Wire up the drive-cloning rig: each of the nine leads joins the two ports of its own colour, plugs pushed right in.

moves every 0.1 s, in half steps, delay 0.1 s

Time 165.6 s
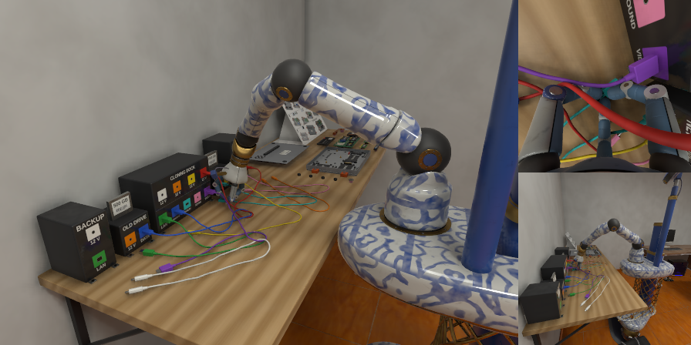C520 R465623522466593511484483597009t500487633i511507632m490506633e516519458

R500500504t500503498i497498498m504498497
R502494504m503498498
R509488505t500503499i499499500
R514482508
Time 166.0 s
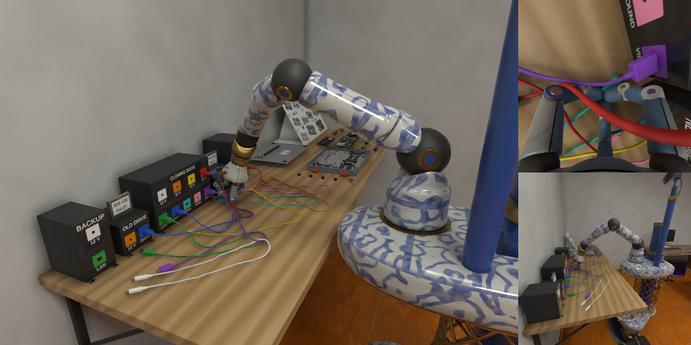C520 R466622522466593511484483597004t500489632i507504630m492506632e517518458

R520474513
R526470516t500502499i500500501
R523466516m503497498
R517468515
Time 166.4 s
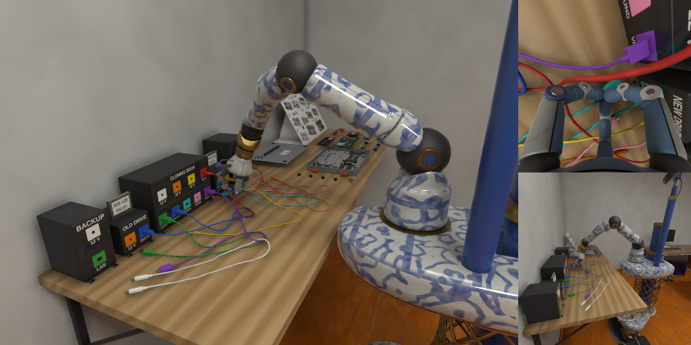C520 R470616524466593511484483597003t500490632i507504630m492506632e520513459

R508482510e507482476
Re502492478
Rm502497499
hold
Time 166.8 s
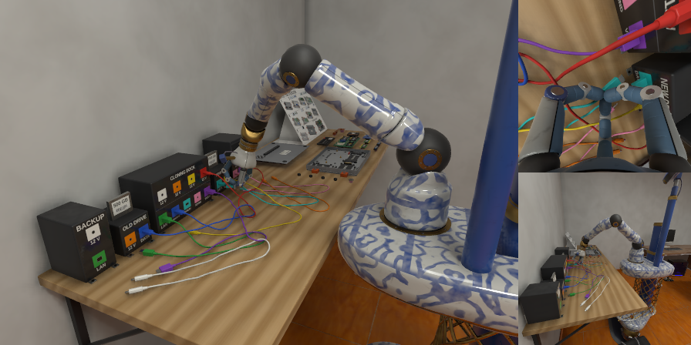C520 R473611525466593511484483597003t500490632i507504630m492506632e521511458

hold
hold
R503496499500494507500t500502499i501501501m502498498
R509488496501486514500m501498499
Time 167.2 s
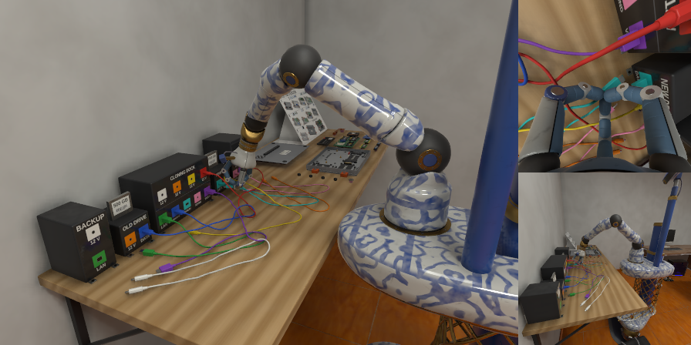C520 R473611525466593511484483597003t500490633i507504630m492506633e521511458

R513482494499480521500
R514480492499478525500t500501499i501501502
R515480491499478528500
R513480489501480529500m501499499
